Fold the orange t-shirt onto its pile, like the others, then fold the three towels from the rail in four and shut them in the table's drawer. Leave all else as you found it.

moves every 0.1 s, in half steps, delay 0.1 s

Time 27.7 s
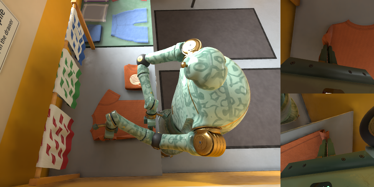C566 R514770302501577436502436423005e502719407 L445756293467591475497526597004e522741286

hold
hold
L500504500
hold
hold
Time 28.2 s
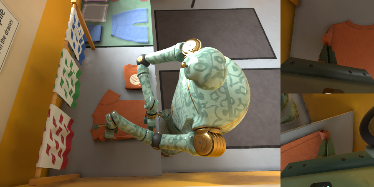C566 R514770302501577436502436423005e502719407 L445756293467591475497525597004e522742285

L500502500
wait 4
R500502504498500499500 L501502512497500501500
R501502507 L500502524496500500500
R501502512498500499500 L499502532494500499500
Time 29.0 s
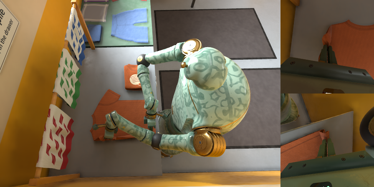C566 R514770302502577436502436423005e502720408 L445756295467591474497527596004e522741287

R501502513 L500504535493500501500e491490516
R501502513497500501500 L501506538493500501500
R500502511496500500500 L500506535493500501500
R500502509 L500504524496502500500
